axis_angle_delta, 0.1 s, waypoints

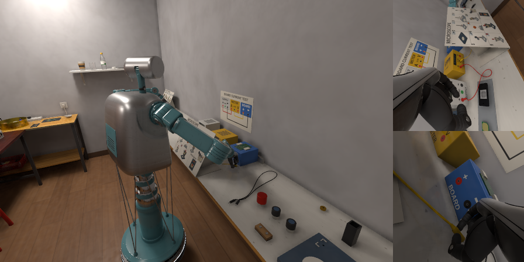R 491 -334 24, 12 -21 -97, 95 31 5, 1, tips 17 34 106, 18 56 108, 7 45 63. L 459 401 254, 32 10 -94, -29 96 0, 9, tips 18 -30 106, 18 -64 108, 6 -44 74. Base. Camera -366 -1021 698, 58 73 -36, 78 -63 -4

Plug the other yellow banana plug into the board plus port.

right position: -0.1 0.6 3.0; rotation: -0.19 -0.07 0.98 14.3; gripper: 0.0; thumb: 0.0 0.4 -0.1; index: 0.0 -0.4 -0.2; middle: 0.0 -0.1 0.1
left position: -0.1 -0.1 -0.1; gripper: 0.8; thumb: 0.0 0.0 0.0; index: 0.0 0.0 0.0; middle: 0.0 0.0 0.0
base: 0.0 0.0 0.0
